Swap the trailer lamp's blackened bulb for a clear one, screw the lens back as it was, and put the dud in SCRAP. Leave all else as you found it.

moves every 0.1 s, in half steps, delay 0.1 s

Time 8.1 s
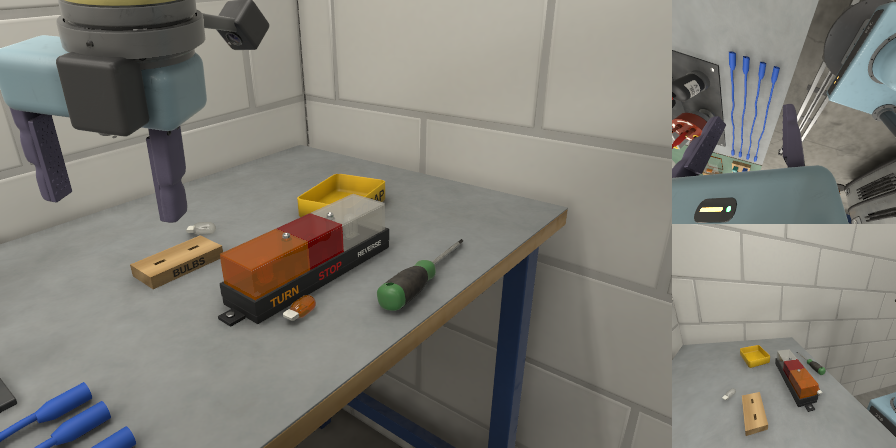C525 R466528327493599513596510475072e543468283

hold
R506504506502500499500
R514512516504502499500
R530526538511506494500
R548540559519512487495
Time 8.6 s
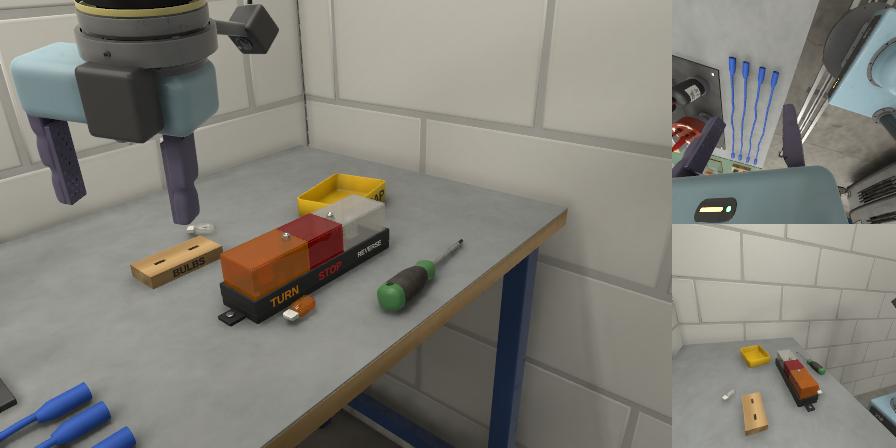C525 R469530330494599516596510474072e543468283

R564548573528516482500
R571550581535520479490
R574550584537522479500
R571550583537520479483
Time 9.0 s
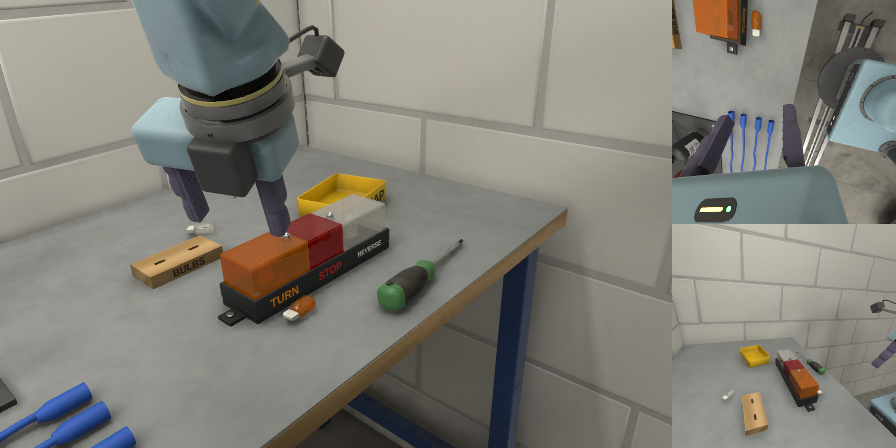C525 R483541346510593536593504463057e542468283

R573550582536520477500
R573550580536518477500
R569550577536516477500
R568552574536516477500
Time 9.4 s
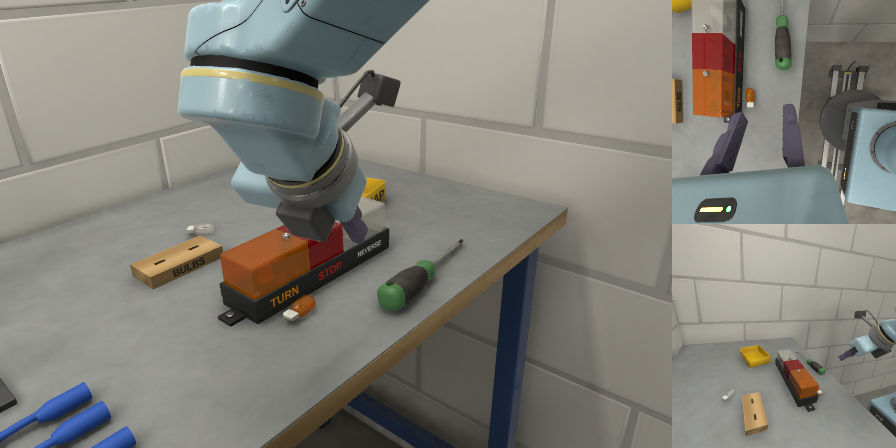C525 R498551363531577556587500451044e536468288

R562554569533516478500
R553556562528512482500
R539550550521508488500
R524538532513504493500
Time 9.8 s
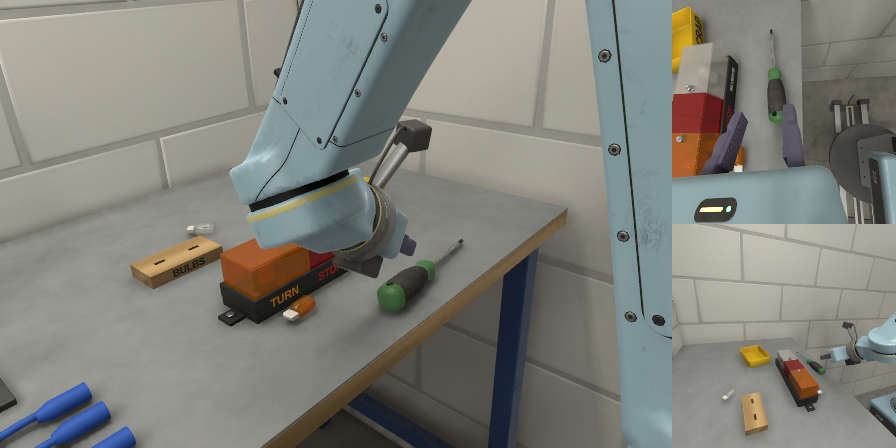C525 R511563377547558566582499442044e522470301

R512522517
R504508505
hold
R500500500
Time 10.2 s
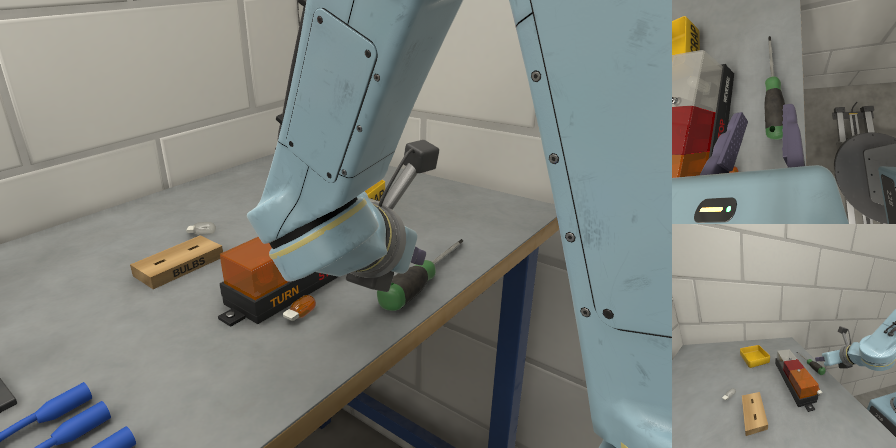C525 R513567380549555568581500441044e516472307

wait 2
R500502500502500499497
R498508501
R499516503500502500500
R500528506
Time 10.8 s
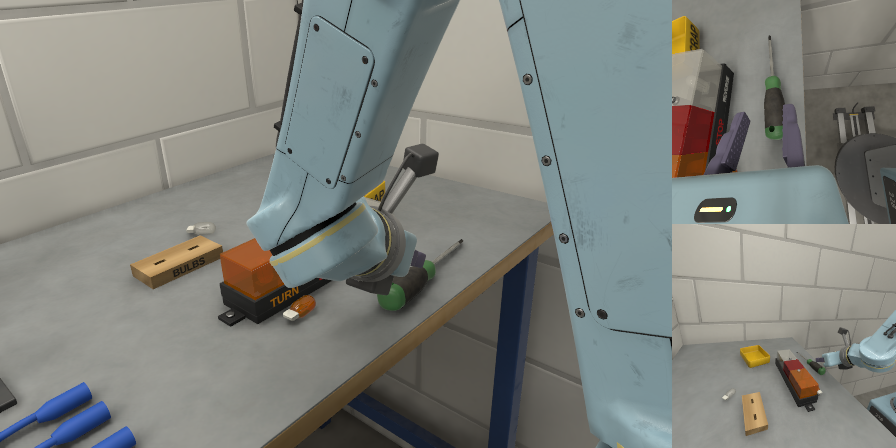C525 R513568381549554568581500441041e516472308

R504540511
R508546516
R510544518
R508536516
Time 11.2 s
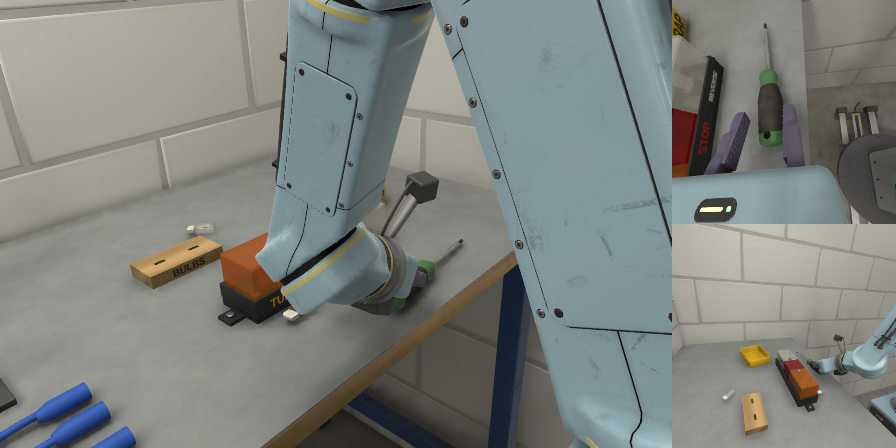C525 R514577383550555567580500441041e510476315

R507528513
R504518505
R501510502500500500492
hold
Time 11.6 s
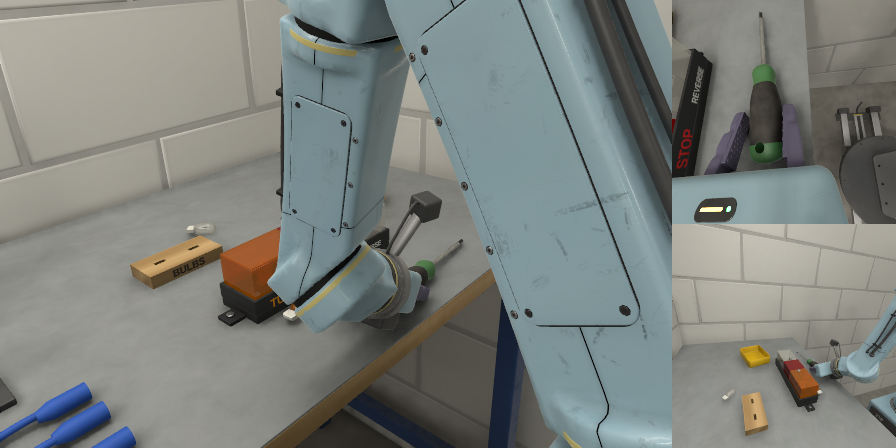C525 R516582385550555567580500441041e506479321

R498500501500500500488
R496500501
hold
R499500503500500500492
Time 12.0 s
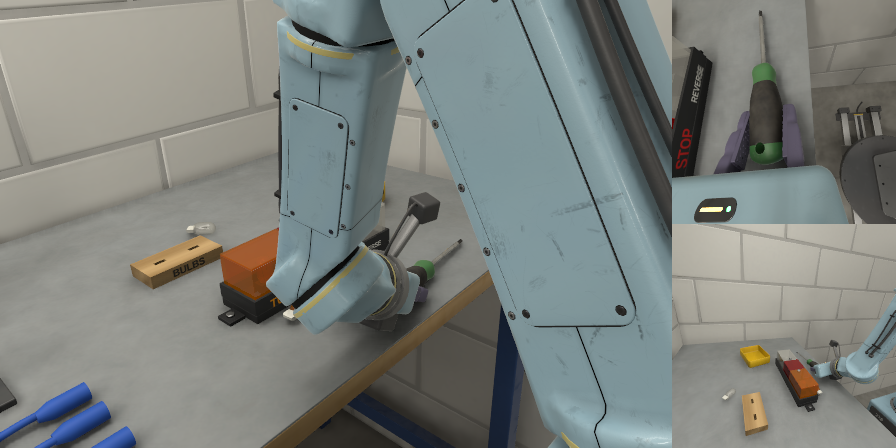C525 R515582386550555567580500440033e505479321

R500500500500500500490
R500500500
hold
hold
R500492500501500502500
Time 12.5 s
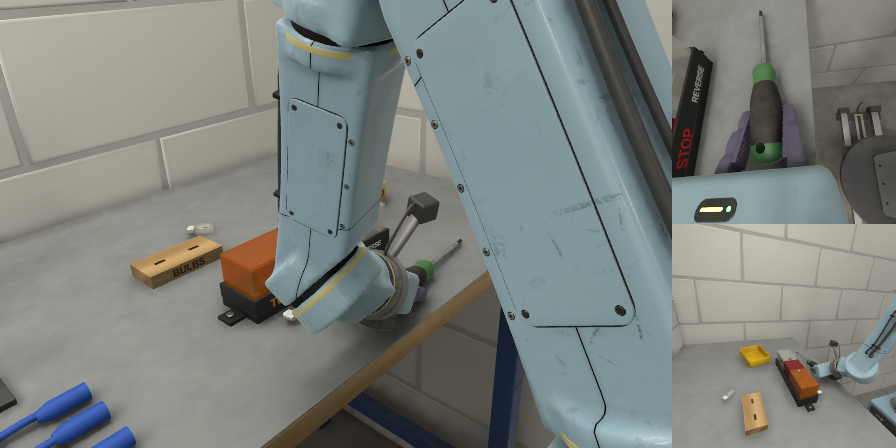C525 R515582386550555567580500440032e505480321

R499484498504504505500
R496472495511512513500
R491464493519520523500
R490462491525530536500
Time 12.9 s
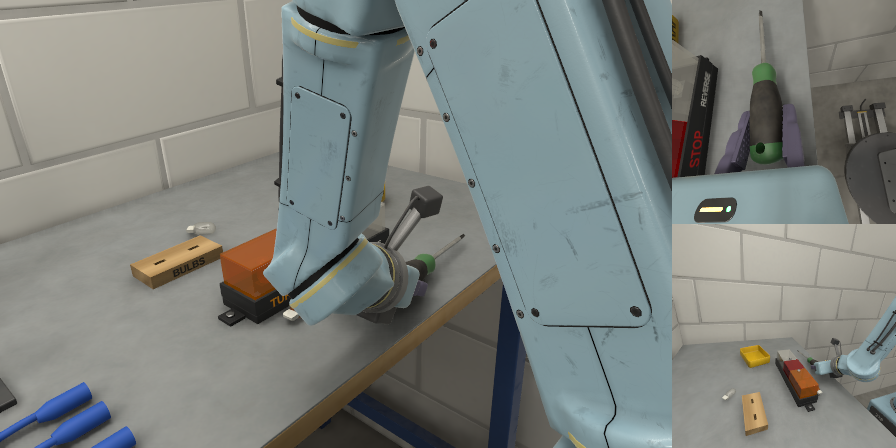C525 R515579385550555567578506437032e507478319

R490464489530536543500
R489466487533538546500
R487468488533540546500
R488468489531538546500
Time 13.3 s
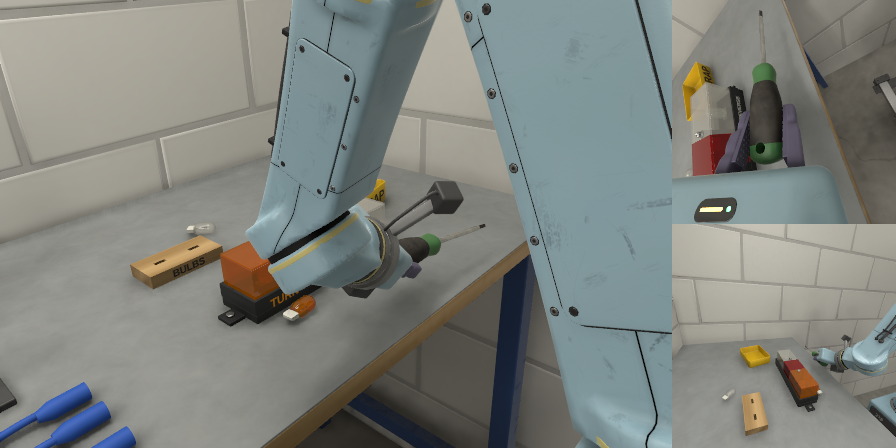C525 R512571383550556566553541426032e513474312

R486468490531538546500
R488468489530538549500
R487470492530538549500
R488468491530540549500
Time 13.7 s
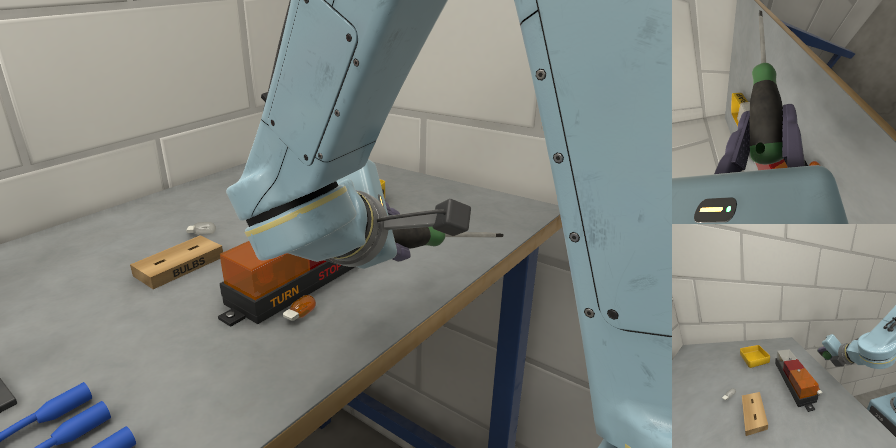C525 R509564381549558565510570429032e518472307

R487470492527540548500
R488470491527538548500
R488470491527538548500
R487472494525540548500
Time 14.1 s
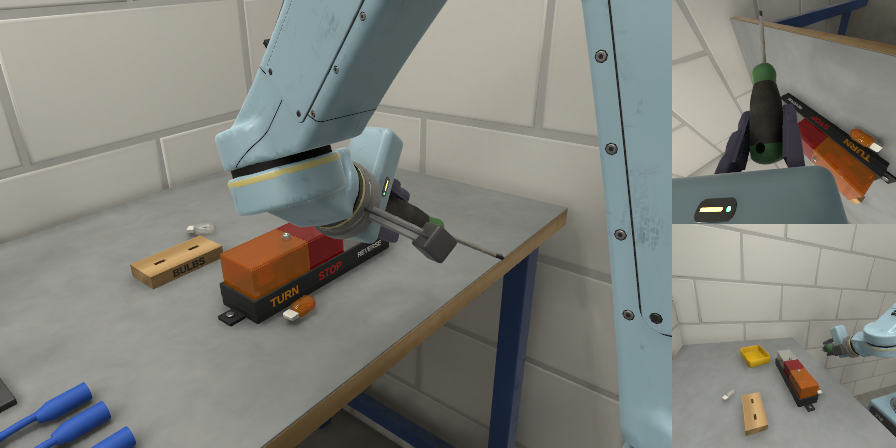C525 R507558379546562563463578450032e523470301

R488472496526542550500
R490472495525540548500
R490474495525540546500
R489476498527542546500
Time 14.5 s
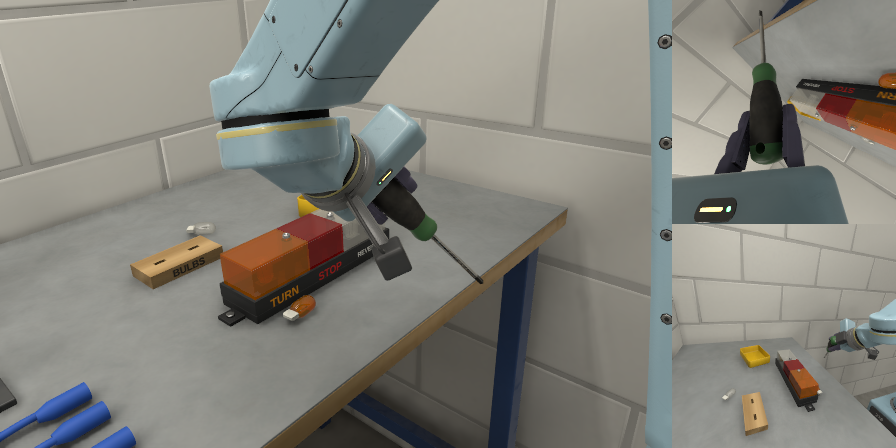C525 R504552377541566563426564481032e527469297

R489476500527542546500
R491476499525542546500
R491478499525542546500
R492486501523538543500
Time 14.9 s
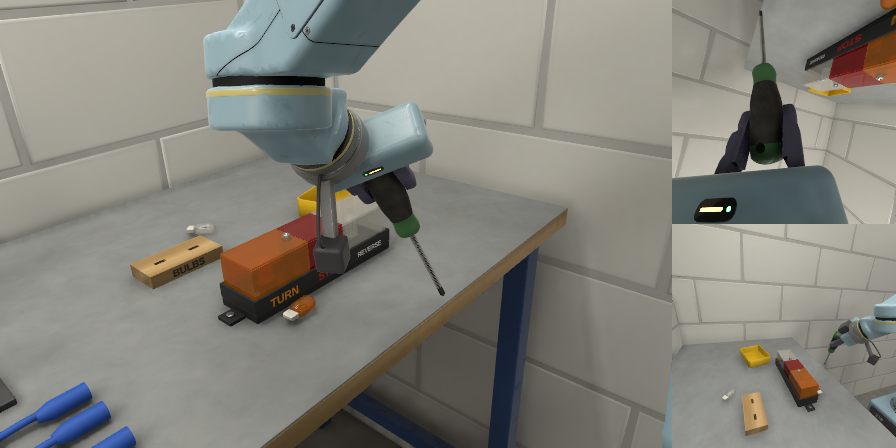C525 R502546377538568563408534519032e530468294

R494490500521534537500
R496494501516526526500
R496498501508516516500
R498500501503506508500
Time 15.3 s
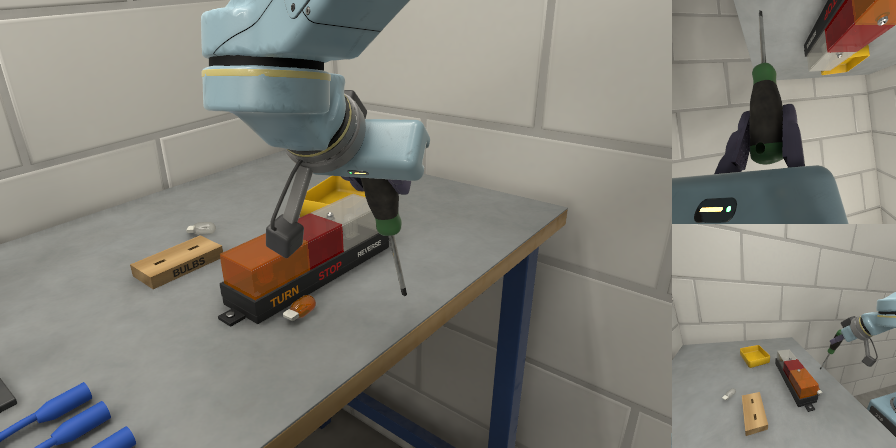C525 R500544377535568564411504545032e531468293

hold
R502500499500500500500
hold
hold
R500502500
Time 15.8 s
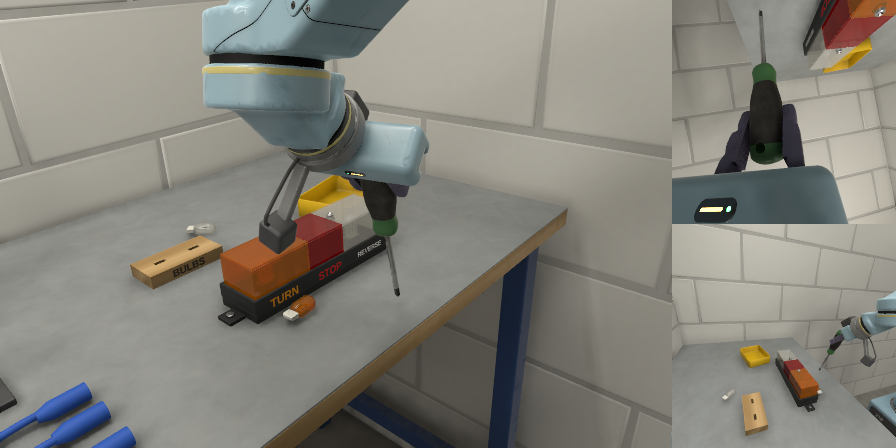C525 R500544377535569564412500548032e531468292

R500504500
R500508500
R499512498495500504505
R499512498484500510500
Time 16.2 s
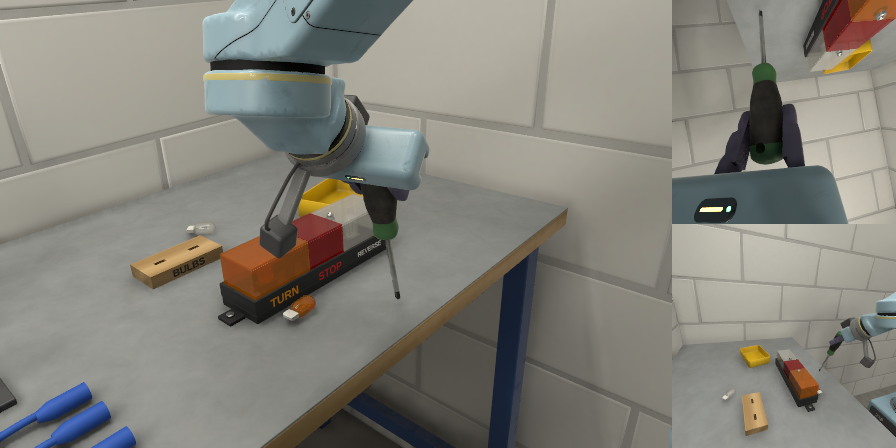C525 R500545377535569564412500547032e531468293

R499508498473500514500
R499508496462500520500
R499508496455500524500
R499508496454500525500
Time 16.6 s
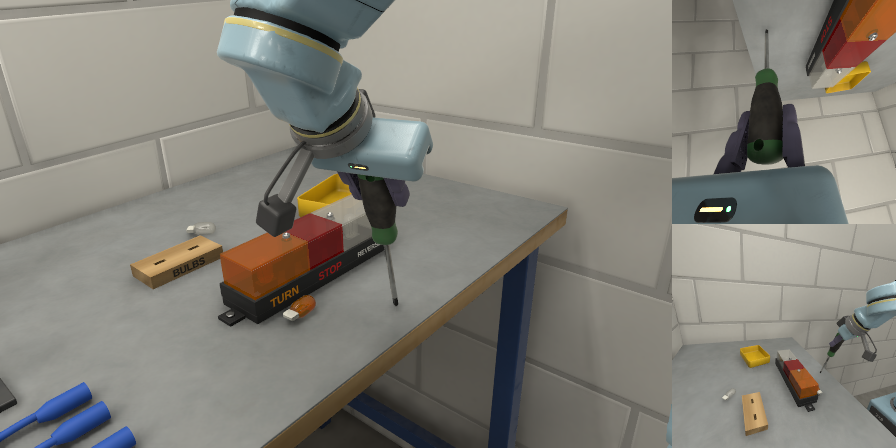C525 R500547376526584547412500548033e532468293

R498506494457500523500
R499504496468500518500
R497504499481500511490
R497504499489500506500
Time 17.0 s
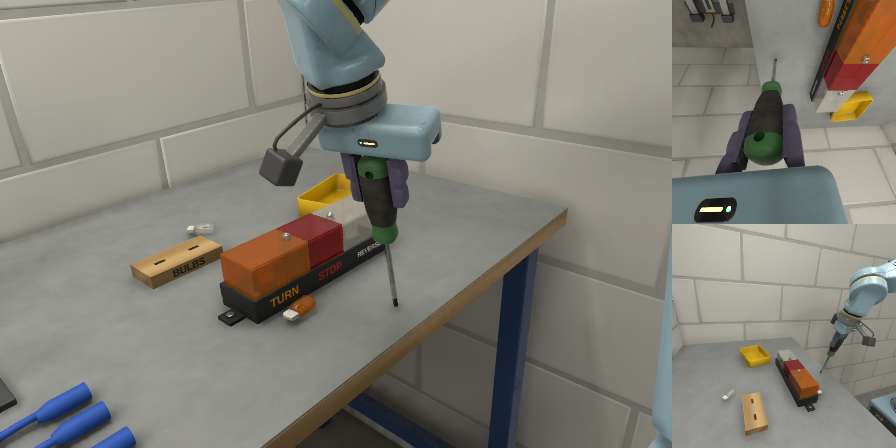C525 R500547376514596524412500548032e531468296

hold
hold
R499502498497502503500
R499496503498510505500
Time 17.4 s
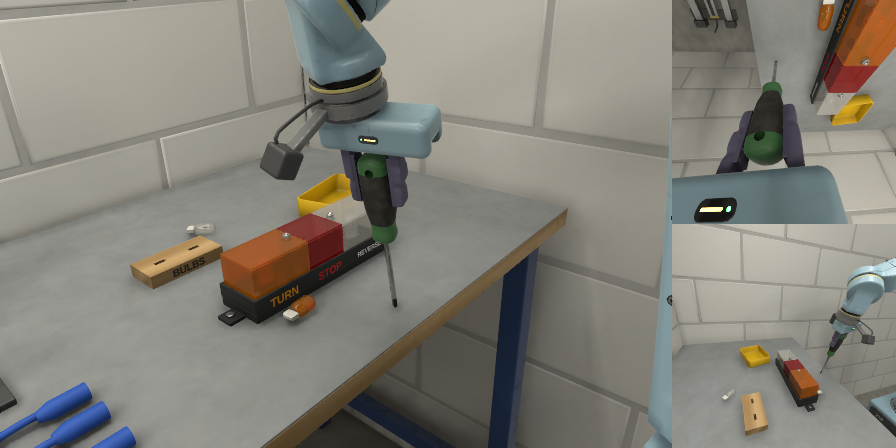C525 R500547376513597522412501548031e530468297

R499484509498522505500
R500468523499542504500
R499458534500560506500
R496456544500572511500
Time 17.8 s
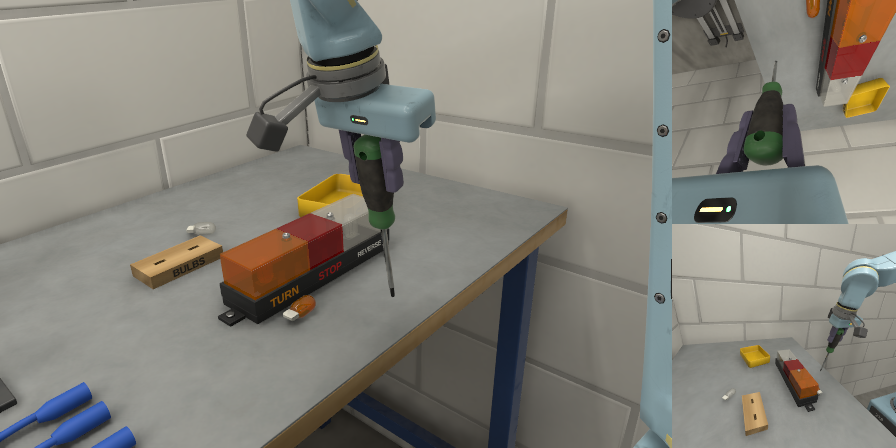C525 R500542379514597518426498567031e529469299

R494456549500578511500
R493460551500580511500
R491462554500582513500
R491464554500580513500
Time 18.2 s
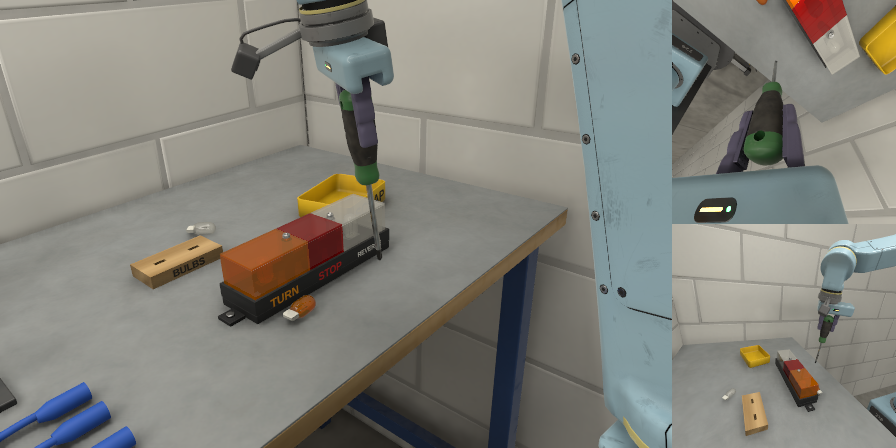C525 R498533390514599509476494597031e523471308

R488466557500580513500
R487470560500578513500
R486474562501576515500
R485480560501574515500
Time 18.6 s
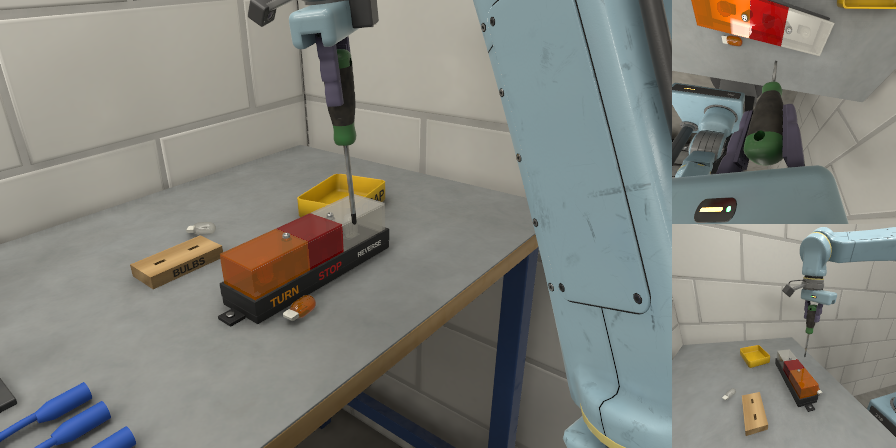C525 R495526402508600502536495593031e516476321

R486488556500564511500
R489496542499546509500
R493502528500530506500
hold
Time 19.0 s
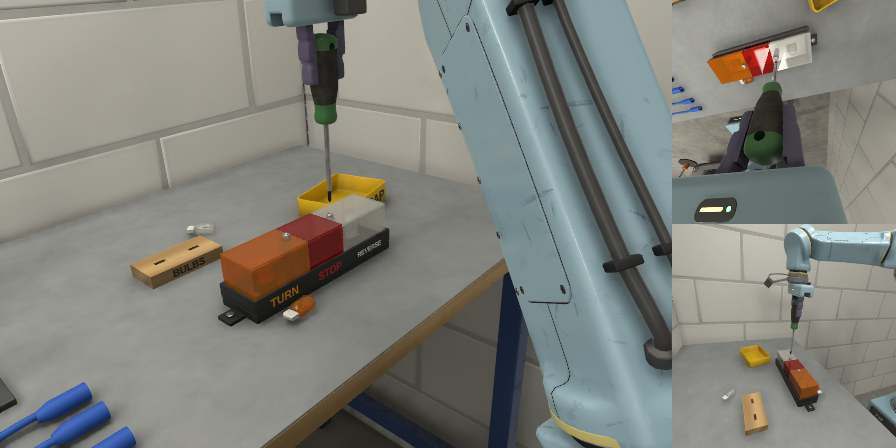C525 R493524413501600500571500570031e511483333

hold
R500500500500500500500
hold
hold
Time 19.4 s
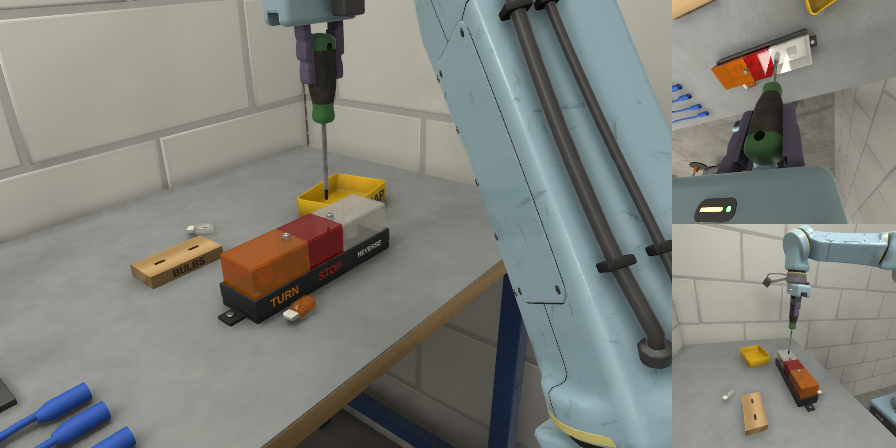C525 R492524414500600500574500567031e510484334

hold
R502508495500498500500
R504518488500496500500
R501518491497498499500
R497514499497498497500
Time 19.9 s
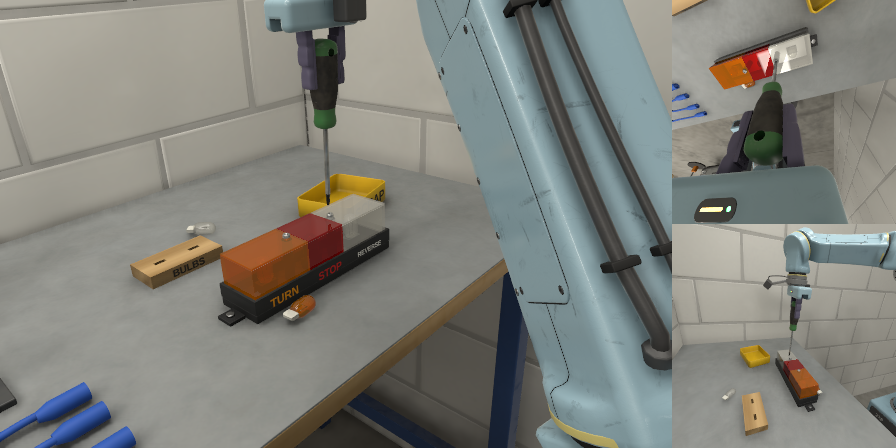C525 R493526413500600500573500568031e511483333

R497512503
R499510503500492500500
R499508503500474500500
R496506506500450500500
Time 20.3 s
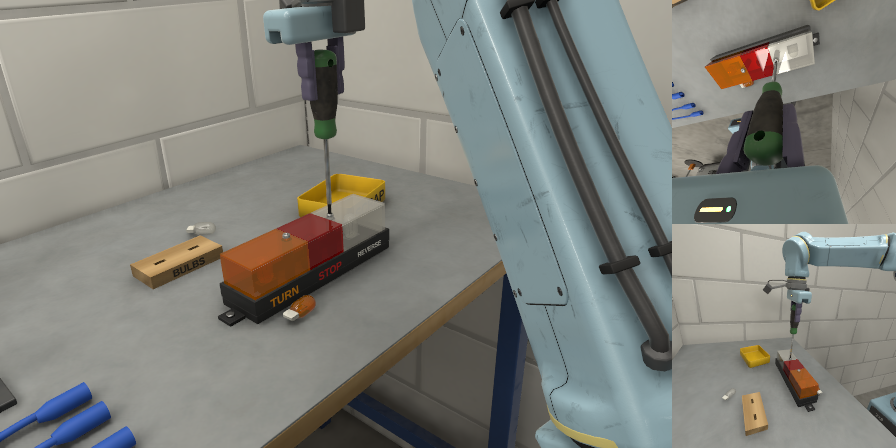C525 R493529413502600499571500571031e510484334

R492506507500422500500
R488506508499400498500
R487506505502390499500
R486506503502390499500
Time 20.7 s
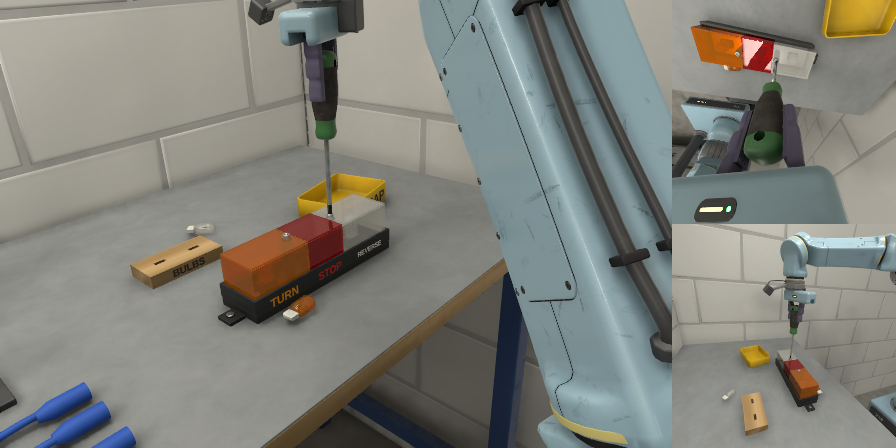C525 R491529414502600499525500597031e512484335

R487506500501390497500
R487506500501388497500
R490506495502390499500
R492506494501388497500
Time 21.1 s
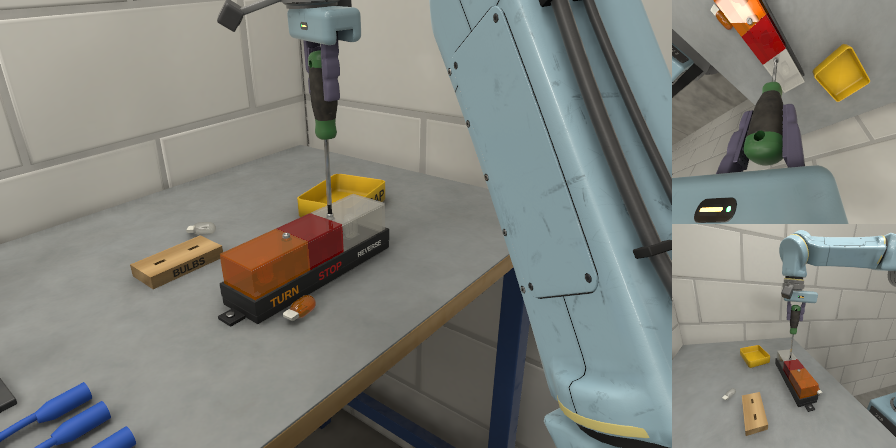C525 R488529414501600501446500584031e514484336

R493506492501390497500
R495506491501386497500
R499506490504388499500
R500506489504392499500e525492493
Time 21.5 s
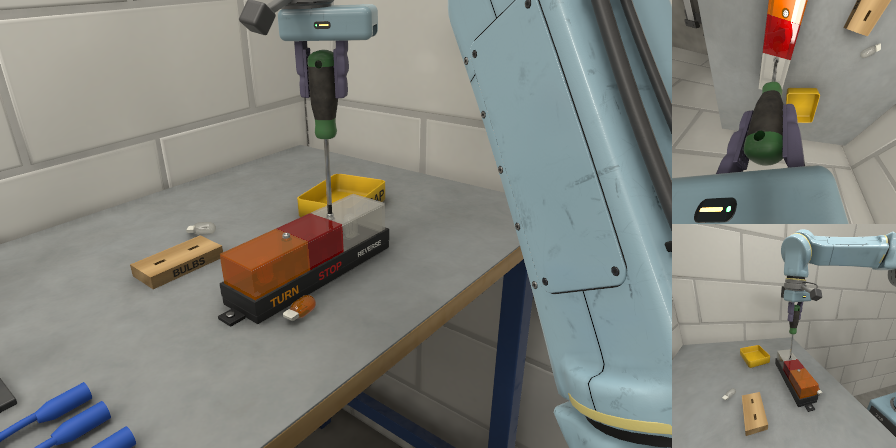C525 R486529411500600501402499517031e517482335

R503506490504392499500e526492495
R506506492504392499500
R506506494504394499500
R509506495504398499500
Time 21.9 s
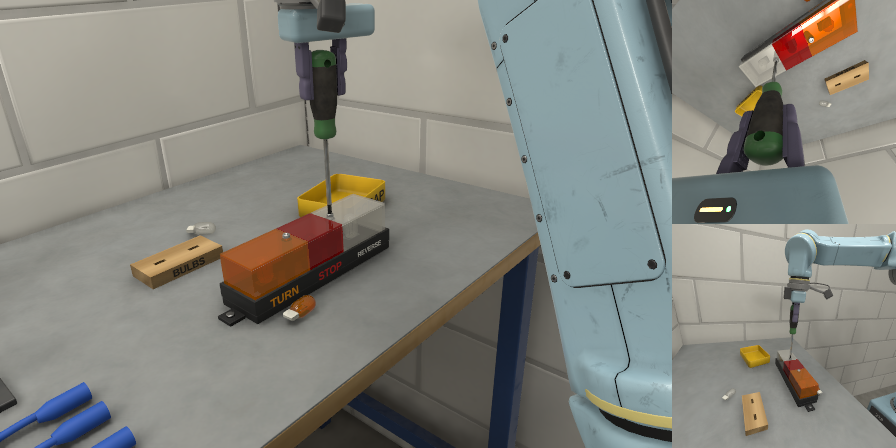C525 R486529408498600500419499441031e522481334

R509506497503398501500
R512506498503398501500
R511506500504398501500
R511506502504398501500
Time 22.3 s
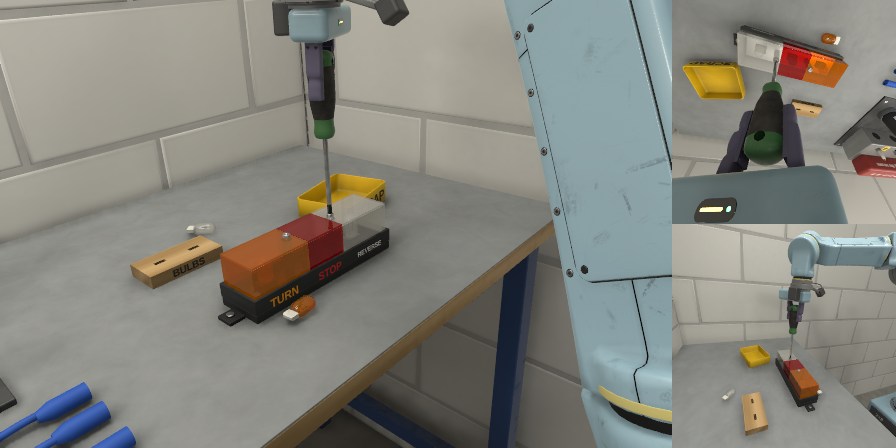C525 R488529407498600499482499402031e526480334

R513506506503398501500
R511506507503402501500
R509506507503418501500
R505506507503440501500
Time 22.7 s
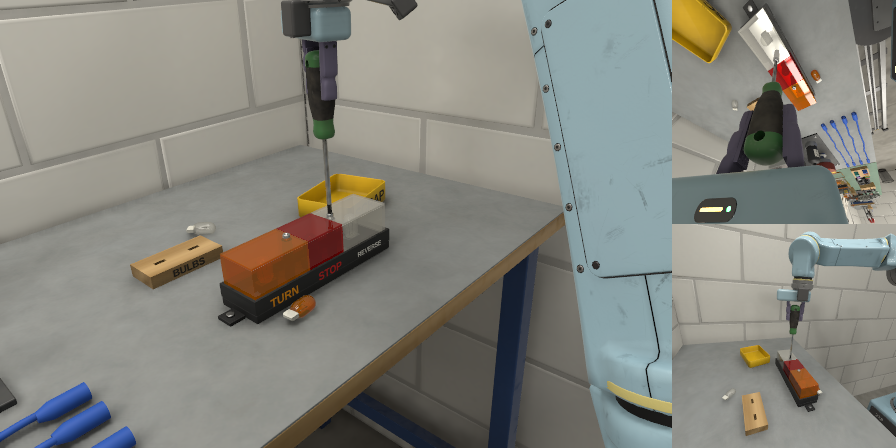C525 R491529407499600498552499415031e529481335

R502506506501468502500
hold
hold
hold
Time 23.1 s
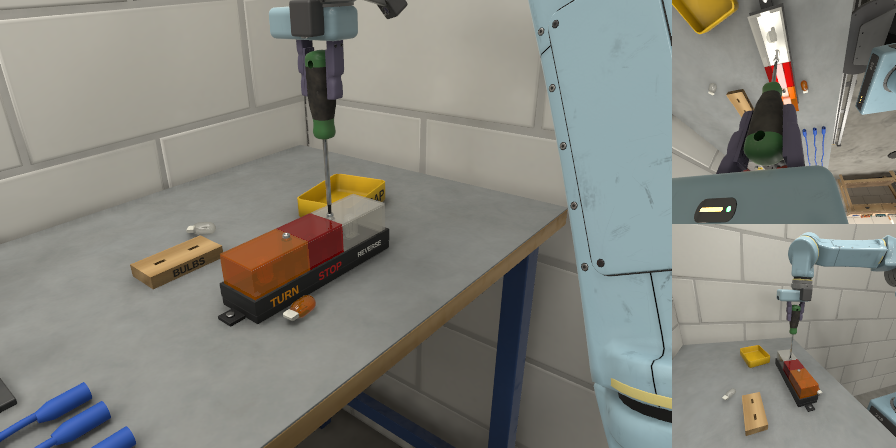C525 R492529408499600498573499432031e530481336

hold
R500498500
R499490498503504501500
R499488496503524501500
R494492496500550500500
R490500497500574500500e494496496
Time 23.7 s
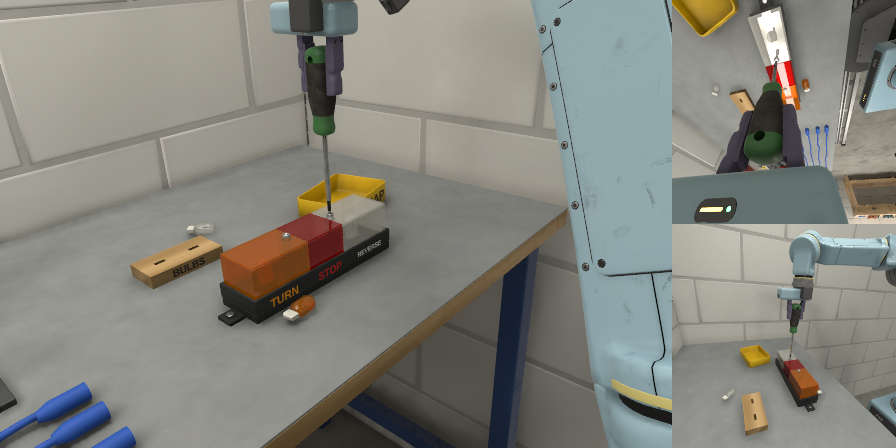C525 R492527407498600499568500427031e530480335

R488500496500592500500e493496492
R488498496500600500500
R487498498500602500500
R488498502500600500500
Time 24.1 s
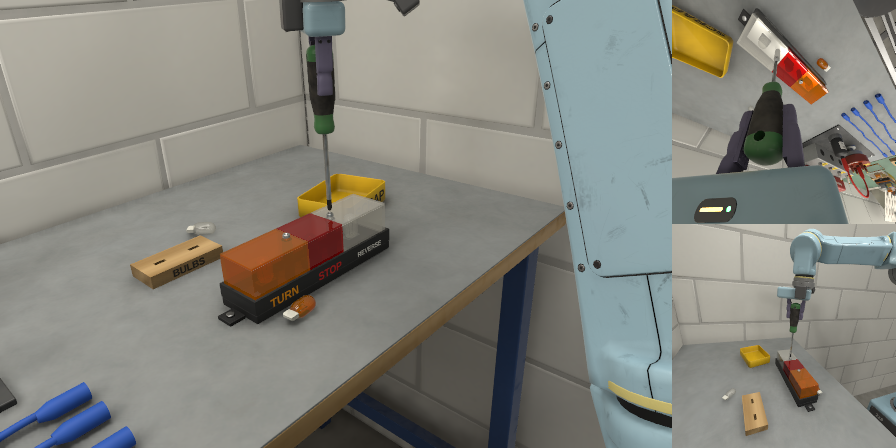C525 R490527406498600500511500401031e528480334

R489500504501600502500
R487502507500602500500
R490500508500602500500
R491500512500604500500
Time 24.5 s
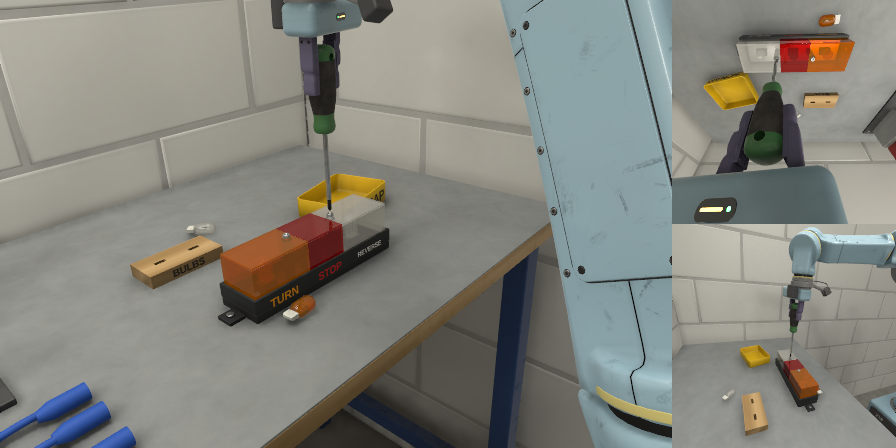C525 R487527407498600501440500420031e524480333

R494498513500606500500
R496500514500604500500
R498502513498606501500
R503500514499610503500
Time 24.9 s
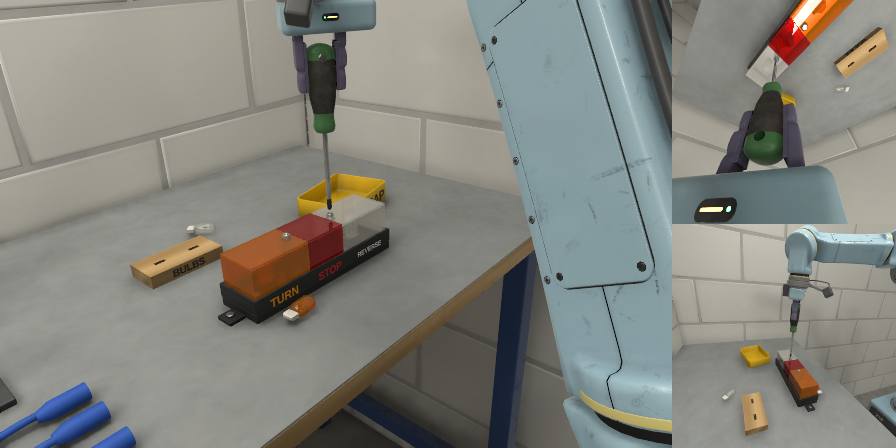C525 R486527410500600502401500486031e519481334

R505498515500610500500
R508498512500612500500
R510502511500612500500
R513500508500608500500
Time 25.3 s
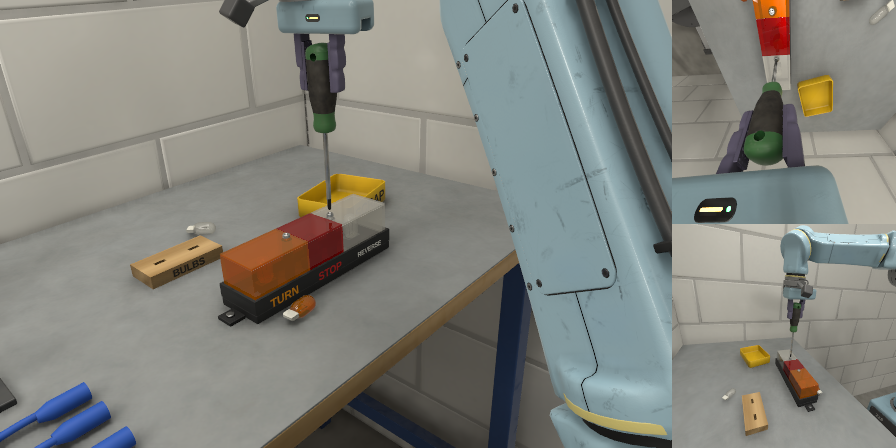C525 R487527413501600501423500564031e515483335

R513500506501612502500e493504505
R513500502501612502500
R516500498498610501500
R514500497498610501500
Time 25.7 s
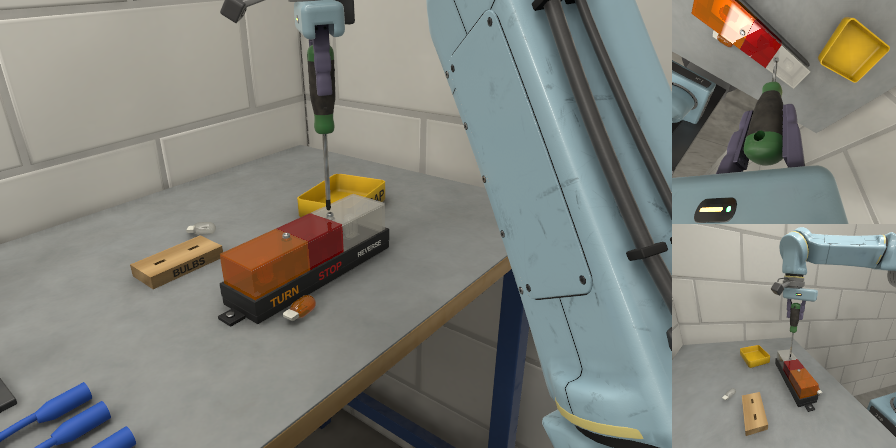C525 R489527414502600501495500600031e513484336

R513500495500602500500
R510500492500582500500
R504500494500558500500
R504500499500532500500
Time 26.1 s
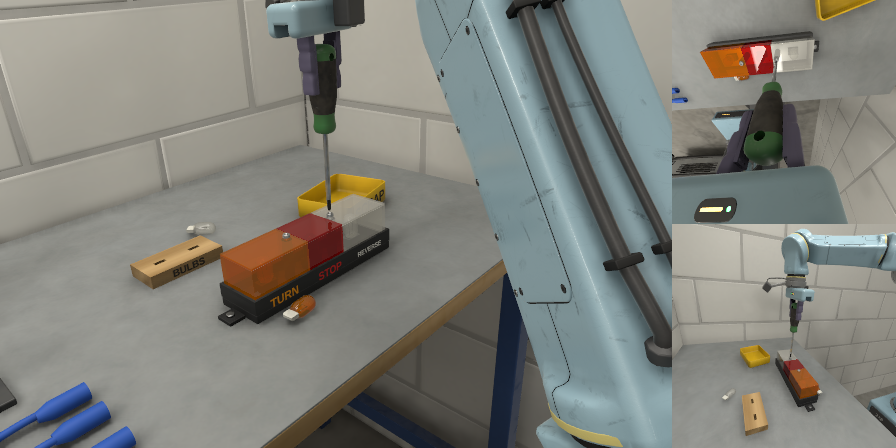C525 R492527413502600499563500577031e511484334

hold
hold
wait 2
R500502500500498500500
R500504500500496500500
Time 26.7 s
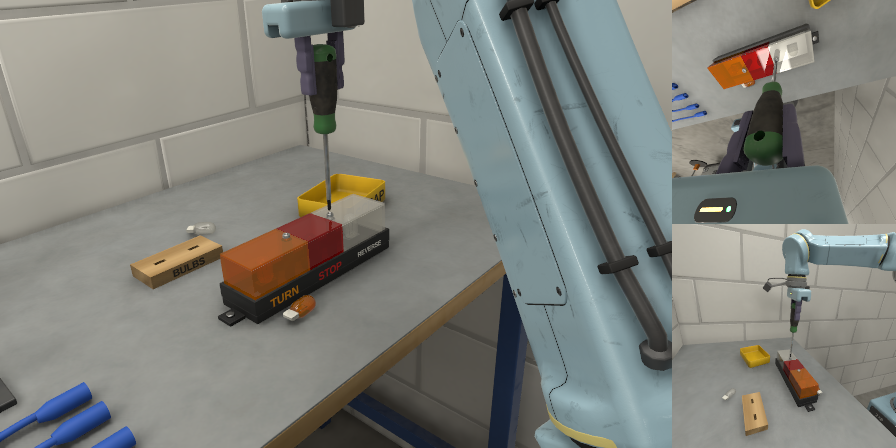C525 R493527413502600499574500568031e510484334

R499508498500496500500
R500510500500492500500
R497508503500474500500
R495504504500450500500
